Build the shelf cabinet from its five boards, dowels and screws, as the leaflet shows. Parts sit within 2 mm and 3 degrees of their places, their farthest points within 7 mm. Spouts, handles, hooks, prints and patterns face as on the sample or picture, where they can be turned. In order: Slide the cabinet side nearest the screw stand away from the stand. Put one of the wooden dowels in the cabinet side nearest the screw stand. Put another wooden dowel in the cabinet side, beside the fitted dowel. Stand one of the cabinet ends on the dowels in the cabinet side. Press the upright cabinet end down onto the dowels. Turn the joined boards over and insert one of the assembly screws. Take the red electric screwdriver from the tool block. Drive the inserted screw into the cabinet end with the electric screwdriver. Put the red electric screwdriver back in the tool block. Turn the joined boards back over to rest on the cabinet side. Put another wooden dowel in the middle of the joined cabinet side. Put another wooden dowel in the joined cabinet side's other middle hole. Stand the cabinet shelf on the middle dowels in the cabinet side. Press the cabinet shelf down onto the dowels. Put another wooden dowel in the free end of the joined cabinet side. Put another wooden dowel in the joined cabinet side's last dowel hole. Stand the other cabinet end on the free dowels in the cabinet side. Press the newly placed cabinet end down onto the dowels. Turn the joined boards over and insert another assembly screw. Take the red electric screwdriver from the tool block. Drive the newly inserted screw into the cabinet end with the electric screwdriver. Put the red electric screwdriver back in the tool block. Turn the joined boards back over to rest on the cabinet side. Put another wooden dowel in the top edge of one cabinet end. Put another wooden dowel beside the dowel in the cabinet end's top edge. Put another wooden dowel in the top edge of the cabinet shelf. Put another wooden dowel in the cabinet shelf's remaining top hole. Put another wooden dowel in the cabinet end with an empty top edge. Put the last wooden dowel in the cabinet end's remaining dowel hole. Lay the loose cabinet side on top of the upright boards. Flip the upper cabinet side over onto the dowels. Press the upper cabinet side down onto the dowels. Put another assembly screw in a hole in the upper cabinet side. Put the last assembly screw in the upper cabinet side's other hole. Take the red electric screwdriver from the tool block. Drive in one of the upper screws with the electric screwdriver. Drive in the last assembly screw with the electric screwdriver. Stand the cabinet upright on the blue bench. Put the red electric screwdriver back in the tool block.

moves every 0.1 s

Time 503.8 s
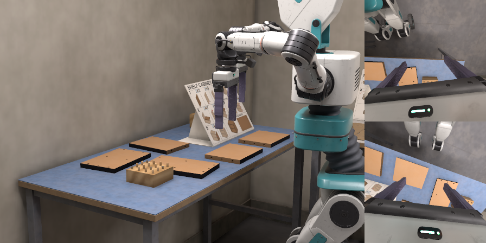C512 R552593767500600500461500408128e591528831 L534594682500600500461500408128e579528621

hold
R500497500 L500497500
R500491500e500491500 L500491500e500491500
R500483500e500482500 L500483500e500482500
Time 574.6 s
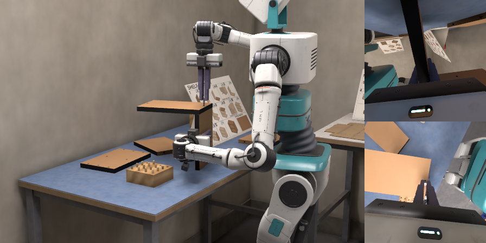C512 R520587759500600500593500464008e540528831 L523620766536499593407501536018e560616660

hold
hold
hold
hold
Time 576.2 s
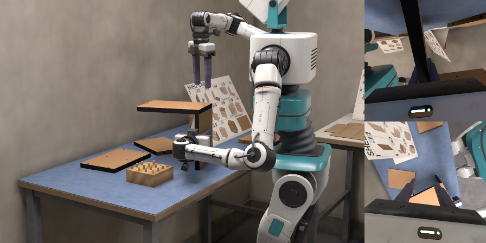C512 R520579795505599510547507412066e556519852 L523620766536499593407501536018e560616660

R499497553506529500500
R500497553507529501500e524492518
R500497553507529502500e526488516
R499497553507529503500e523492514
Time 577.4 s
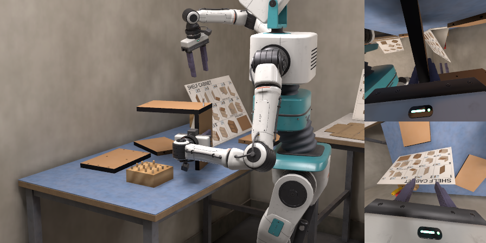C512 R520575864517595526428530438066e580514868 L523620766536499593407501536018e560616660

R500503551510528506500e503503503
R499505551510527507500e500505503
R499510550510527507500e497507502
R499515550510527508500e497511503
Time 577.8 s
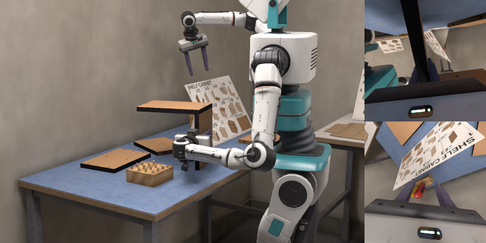C512 R520577889521592532405527485066e581516870 L523620766536499593407501536018e560616660

R499518549511526509500e495514504
R499520548512526509500
R499521547512526509500
R498521545511525508500
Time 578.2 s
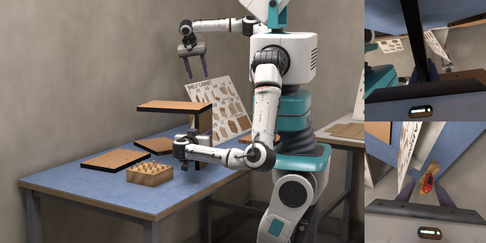C512 R520585911524589538405514529066e577523871 L523620766536499593407501536018e560616660

R498519541509523507500
R498514530507517506500
R498510519506510505500
R499505509
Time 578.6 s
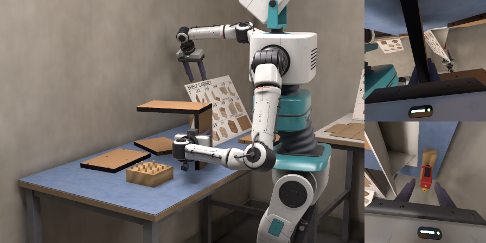C512 R520592925528587541416501554066e571529869 L523620766536498593407501537018e559616660

R499502503501501501500
R499500500500500500500
hold
hold
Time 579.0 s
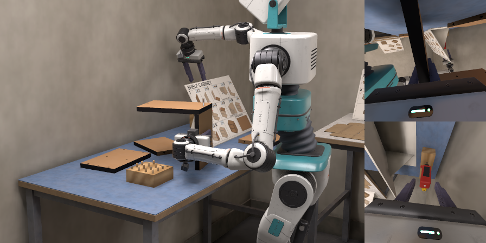C512 R520592926528587541417500555066e570530869 L523620766536499593407501536018e560616660

hold
R502507505500501500500
R505515510
R507522512
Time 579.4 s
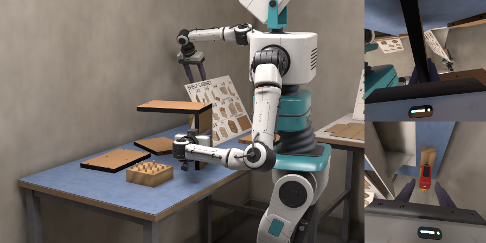C512 R521595928528587541417500556066e570532869 L523620766536499593407501536018e560616660

R508524512
R508525513
R508525513e501510502
R507523511
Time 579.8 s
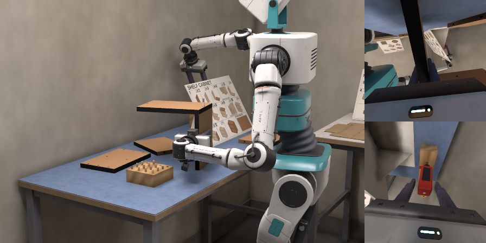C512 R524606934528587541417500556066e571537870 L523620766536499593407501536018e560616660

R506518508500500500460
R503510505500500500460
R501503501500500500460
hold
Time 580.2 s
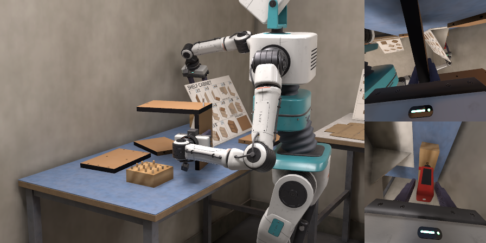C512 R526612936528587541417501556066e571540871 L523620766536499593407501536018e560616660

R500499500500500500460
R500500500500500500460
R500500500500500500490
R500500500500500500490
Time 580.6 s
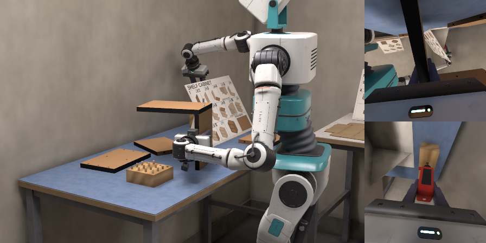C512 R526611936528587541417500556042e571540871 L523620766536498593407501536018e560616660

R500498500500500500490
R500489500
R500477500
R500466500
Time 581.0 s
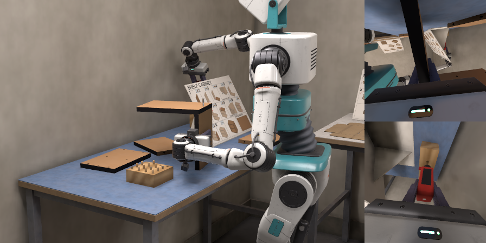C512 R526608936528587541417501556042e572537871 L523620766537499593407501537018e559616660

R499461499
R499462497
R497465492e501482496
R493468478e503478496
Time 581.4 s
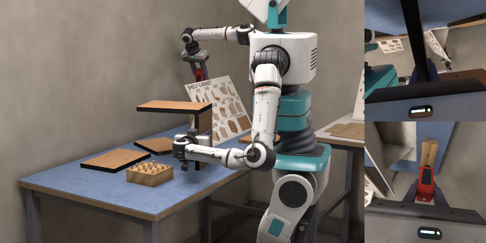C512 R526591934528587541417500556042e572530870 L523620766536499593407501536018e559616660

R490470464
R487468454
R486466449
R485465447
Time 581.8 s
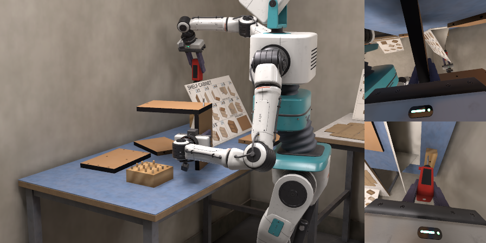C512 R521579918528587541417500556042e574521868 L523620766537499593407501537018e559616660

R485465447e491480485
R485465447e488478481
R485464447e485480478
R484465447e483482475
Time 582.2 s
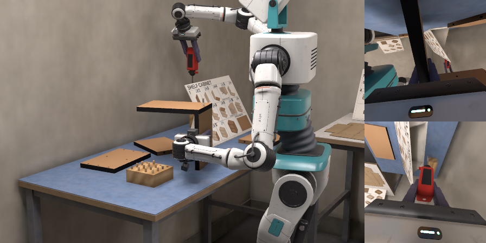C512 R513561892528587541417500556042e569512860 L523620766537499593407501537018e559616660

R484465448e483479470
R485465448e484473462
R486465447500499500500e486470455
R488468445497494499500e491473456
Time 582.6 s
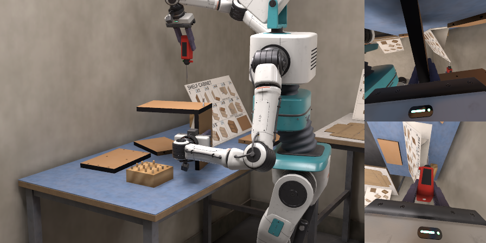C512 R507548872528587541417501556042e562501844 L523620766537499593407501537018e559616660

R491474445493487498500e497477463
R496484451489480497500e505482480
R500492457486474496500e511489497
R503497462485472496500e512493506
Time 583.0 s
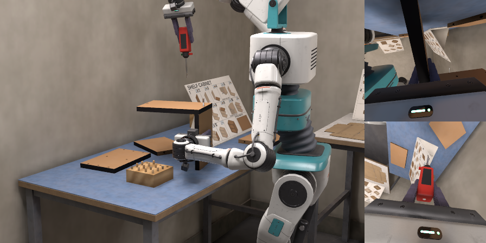C512 R504538847521591535405511528042e563493834 L523620766537498593407501537018e560616660

R505500465486472496500e512495509
R505500467486471497500e511497510
R505500467487471498500
R505500466488471499500
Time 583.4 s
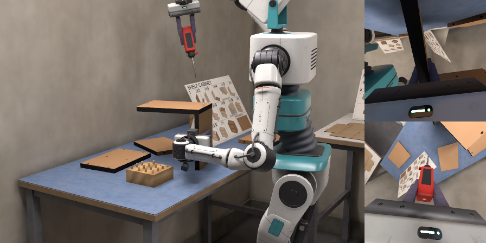C512 R506539832512597523403516482042e568491838 L523620766536498593407501537018e560616660

R505500466488471499500
R505500466489471500500
R505500467489471501500e506501509
R505499467490470502500e506501508
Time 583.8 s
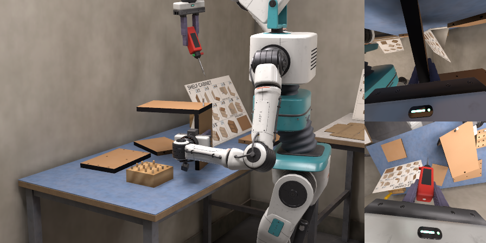C512 R508539816504599510422509439042e570492843 L523620766537498593407501537018e560616660

R505499466491470504500e504503508
R505499466492470505500e502505508
R505499466492470505500e501506508
R505499466493470506500e500506507
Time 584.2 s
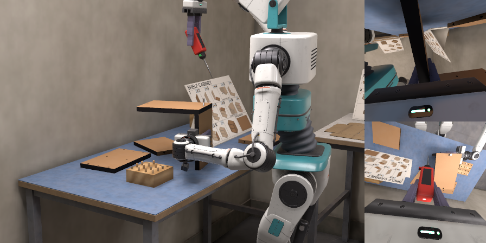C512 R510539803495600499453497412042e572494846 L523620766536499593407501536018e560616660

R505499466493470507500e499506506
R505499466494470508500e498506506
R505499467495471509500e497506505
R505498467496471510500e497506504
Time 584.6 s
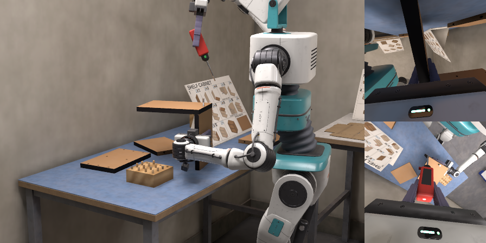C512 R512539788487598486499486401042e571496849 L523620766536498593407501536018e560616660

R505498466496471511500e496507503
R505498466497471512500e495507503
R505498467497472513500e494507502
R505498466498472514500e494507501
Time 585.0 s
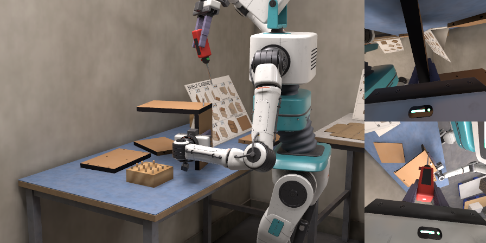C512 R515538771478593472549486414042e569499850 L523620766537498593407501537018e560616660

R505498467498473514500e493507500
R505499470498475513500e492507500
R505501475498479511500
R504506483499486507500
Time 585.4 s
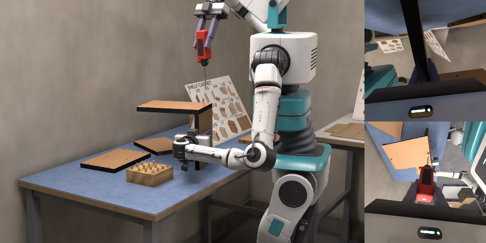C512 R517538758472587460579498439042e565502850 L523620766536498593407501536018e560616660

R502511491500493504500
R501508497500497501500
hold
hold
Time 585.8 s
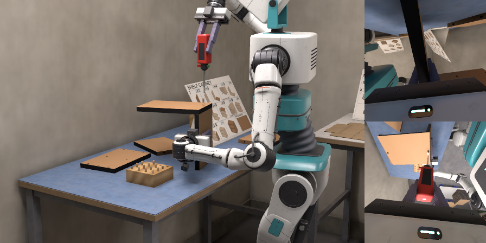C512 R517542755472586458584500445042e564504850 L523620766537498593407501537018e560616660

R500499500
R500500500
R499504500
R499508500
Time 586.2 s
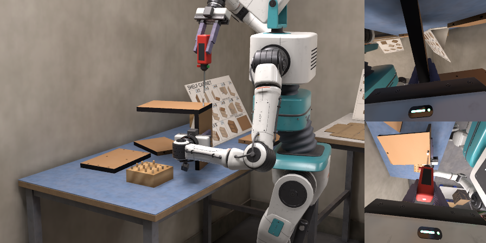C512 R517543755472586458583500445042e564505850 L523620766536498593407501537018e560616660

R498510499
R498509499
R499507500
R501505500
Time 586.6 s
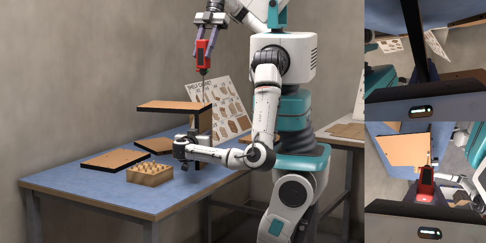C512 R516547755472586458583500445042e563506851 L523620766536498593407501536018e560616660

R501505500
R500506501
R499507500500500501500
R500509500
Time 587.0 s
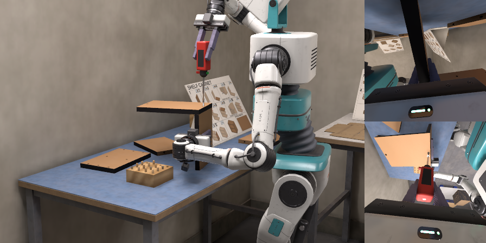C512 R516548755472586458583500445042e563507851 L523620766536498593407501536018e560616660

R500509500
hold
hold
hold
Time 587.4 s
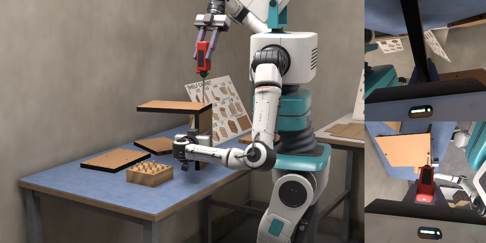C512 R517548755472586458584501445042e563507851 L523620766536499593407501536018e560616660

hold
hold
hold
hold
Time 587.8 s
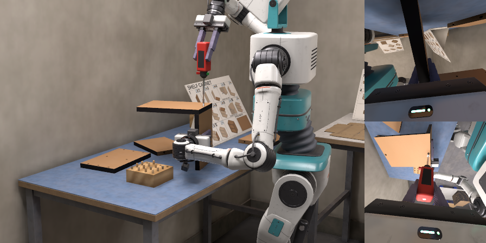C512 R517549755472586458584501446042e562507851 L523620766536499593407501536018e560616660

hold
hold
hold
hold
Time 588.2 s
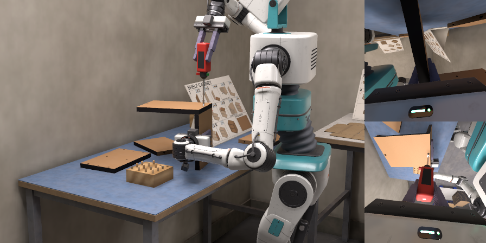C512 R517550755472587458584501446042e562508851 L523620766536499593407501536018e560616660

hold
R499503500
hold
R499503500
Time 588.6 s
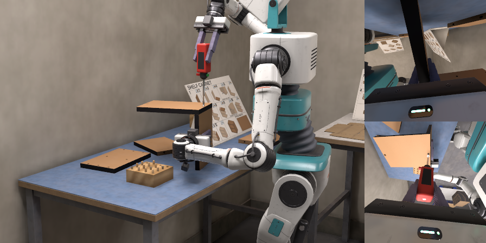C512 R517550755473587458584501446042e562508851 L523620766536499593407501536018e560616660

hold
Re503498501
R499503500
hold
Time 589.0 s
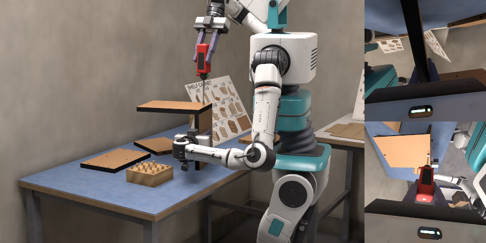C512 R517551755473587458584501446042e563508852 L523620766536499593407501537018e559616660

R499503500
hold
R499503500
R499503501
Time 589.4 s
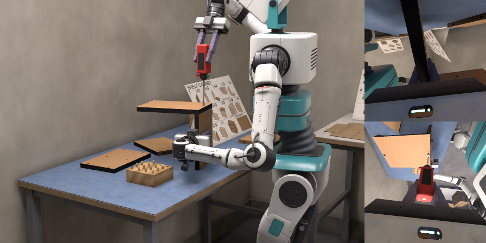C512 R517551755473587458584501446042e563508852 L523620766537499593407501537018e559616660

R499503501
R499503500
R499503500
R499504500
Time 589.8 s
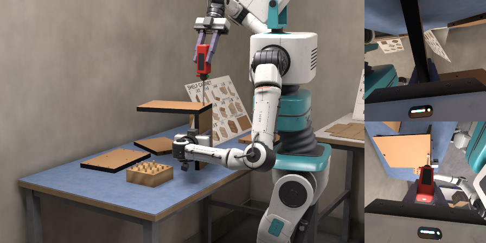C512 R517551755473586458585501447042e563508852 L523620766537499593407501537018e559616660

hold
hold
R499504501
hold
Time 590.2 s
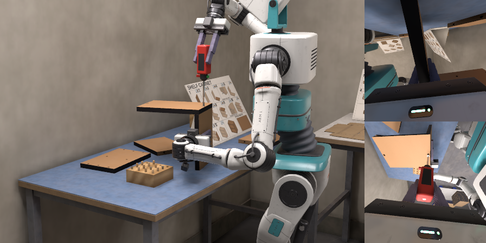C512 R517552755473586458585501447042e563508852 L523620766537499593407501537018e559616660

R499504500
R499505500
hold
hold
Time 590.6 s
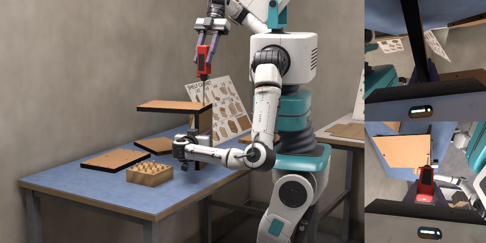C512 R517552755472586458585501447042e563508852 L523620766537499593407501537018e559616660

R499505501
hold
R499506500
hold
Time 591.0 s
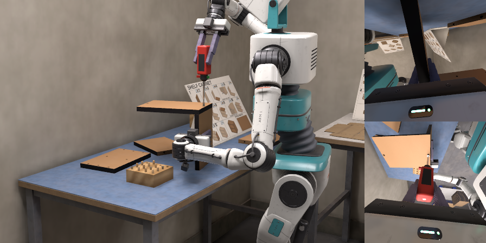C512 R517552755472586458585501447042e563508852 L523620766537499593407501537018e559616660

hold
R498506501
hold
R499506501
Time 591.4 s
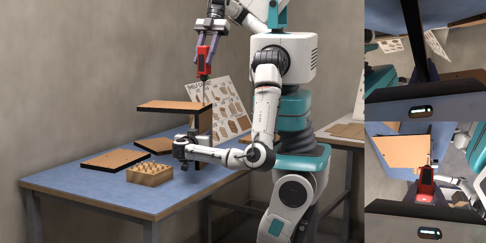C512 R517552755473586458585501447042e562509852 L523620766537499593407501537018e559616660

R499507500
hold
hold
R498507501
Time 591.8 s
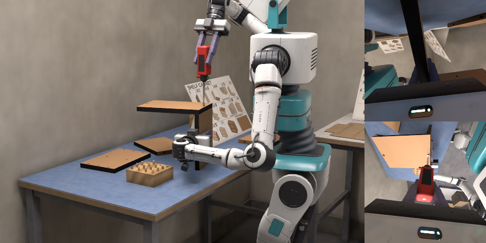C512 R517553755473586458585501447042e562509852 L523620766537499593407501537018e559616660

R499507501
R499508500
hold
R498508500
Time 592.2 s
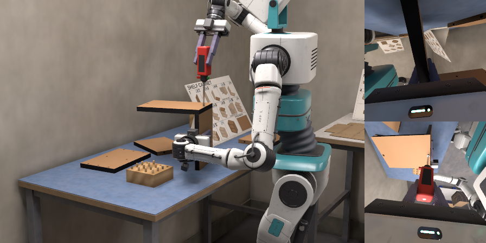C512 R517553755473586458585501447042e562509852 L523620766537499593407501537018e559616660

R498508501
hold
R499508501
R498508500
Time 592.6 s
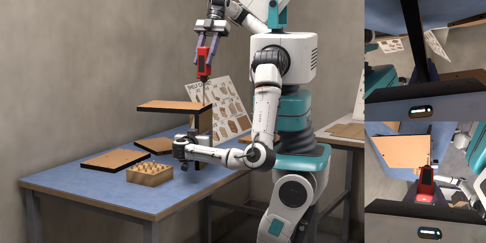C512 R517553755473586457585501447042e562509853 L523620766537499593407501537018e559616660

R498508500
R498509500
hold
hold
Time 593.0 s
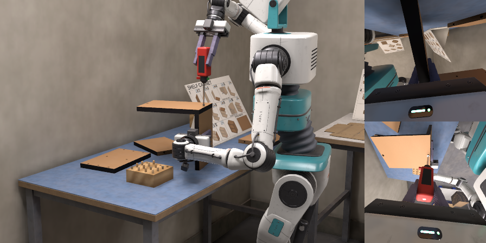C512 R517554755473586458585501447042e562509852 L523620766537499593407501537018e559616660

R498509501
hold
hold
hold
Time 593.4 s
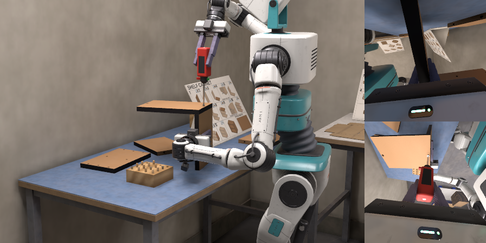C512 R517554755473586457585501448042e562510853 L523620766537499593407501537018e559616660

hold
hold
hold
hold
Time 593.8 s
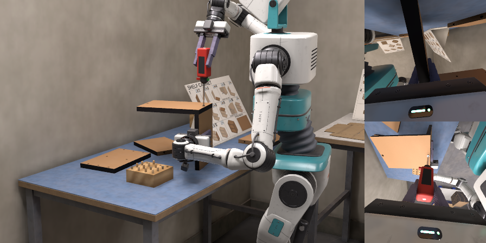C512 R517554755473586457585501448042e562510853 L523620766537499593407501537018e559616660

hold
hold
hold
hold
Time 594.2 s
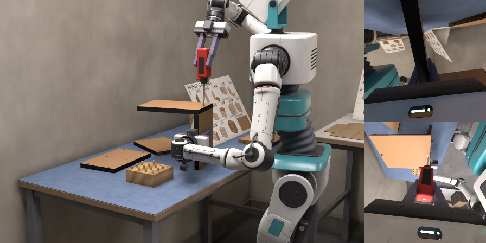C512 R517555755473586457585500448042e562510853 L523620766539499592408501539018e558616661

hold
hold
hold
hold
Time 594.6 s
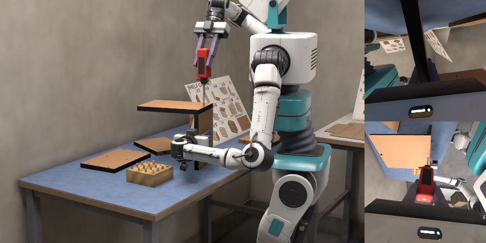C512 R517555755473586457585500448042e562510853 L523620766539499592408501539018e558616661

hold
hold
hold
hold
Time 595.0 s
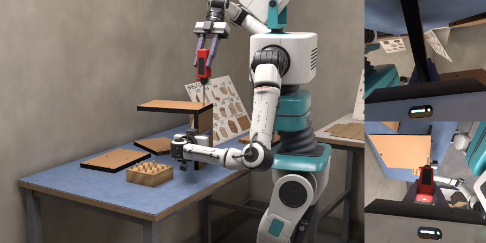C512 R517555755474586457586500448042e562510853 L523620766539499592408501539018e558616661

R498503501
R498503501
R498504501
hold
hold
